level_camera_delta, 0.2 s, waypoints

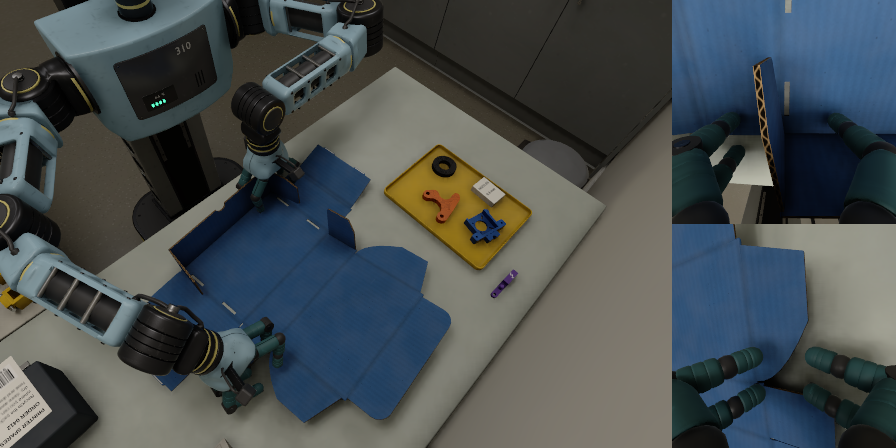R -68 707 142, 55 84 1, -58 39 -72, 32, tips 19 -24 109, 19 24 109, -19 24 109, -19 -24 109. L -96 723 513, 1 100 -1, -63 0 -78, 81, tips 19 49 131, 19 -49 131, -19 -48 131, -19 49 131. Base. Camera 739, 5 86 51, 100 -6 0

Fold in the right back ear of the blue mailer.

R504519497500501499499t500500501i500500501m500500500r500500501 L501510499501500502497t501501500i500504501m500500500r500500500 B500500500
